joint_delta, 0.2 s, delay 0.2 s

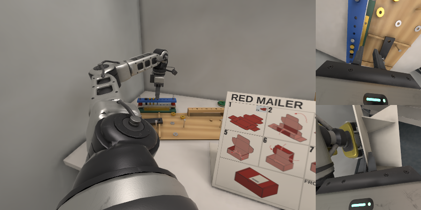R joints 130 50 -117 126 -31 74 -25, 241 -111 174, -46 35 -82, 87 0 -49, 3. L joints 66 103 -58 74 -91 103 -42, 234 672 132, -7 3 -100, -24 -97 -1, 28. Torso joints 325. Base. Head 74 29. Camera 65 87 405, 25 84 -48, 96 -28 0

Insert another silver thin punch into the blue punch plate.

R498500500499502501499497 L541659375802604380629500 T501 B500500500
